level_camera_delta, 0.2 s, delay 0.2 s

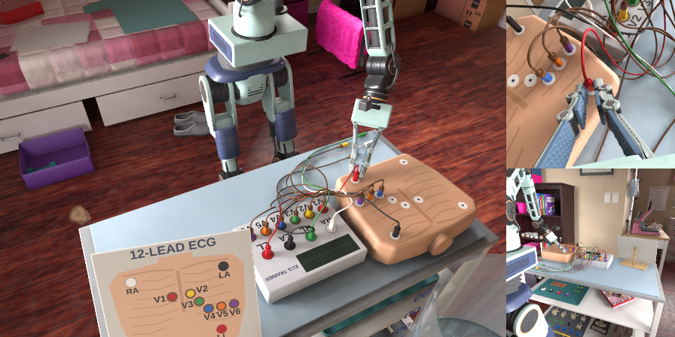R 283 748 780, -21 79 -57, -95 -1 33, 13. Base. Camera 860, 0 69 72, 100 0 0

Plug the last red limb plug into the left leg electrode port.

R500498501501500500515 B500500500
